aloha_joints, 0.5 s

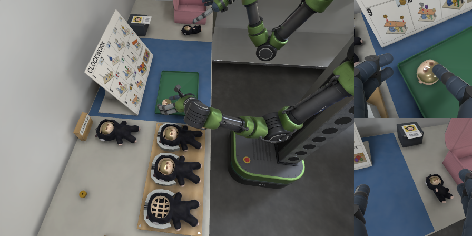R joints 18 13 139 38 -100 88, 571 -315 219, 77 -29 -57, -27 -96 13, 126, tips 0 -75 146, 12 74 147, -12 74 147. L joints 11 16 102 59 -98 45, 672 174 74, 76 -33 -56, -48 -86 -14, 58, tips 0 38 146, 12 -37 147, -12 -37 147. Torso joints 489. Camera 544 691 775, 9 -53 -84, -99 -14 -1
[0.194, 0.287, 1.773, 1.027, -1.717, 0.779, 0.46, 0.000, 0.038, 0.146, 0.012, -0.037, 0.147, -0.012, -0.037, 0.147, 0.311, 0.219, 2.431, 0.660, -1.747, 1.543, 1.00, 0.000, -0.075, 0.146, 0.012, 0.074, 0.147, -0.012, 0.074, 0.147, 0.489]

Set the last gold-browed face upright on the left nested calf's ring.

[0.133, 0.301, 1.695, 1.027, -1.696, 0.718, 0.47, 0.000, 0.038, 0.145, 0.012, -0.037, 0.147, -0.012, -0.037, 0.147, 0.311, 0.218, 2.432, 0.661, -1.747, 1.543, 1.00, 0.000, -0.075, 0.146, 0.012, 0.074, 0.147, -0.012, 0.074, 0.147, 0.489]
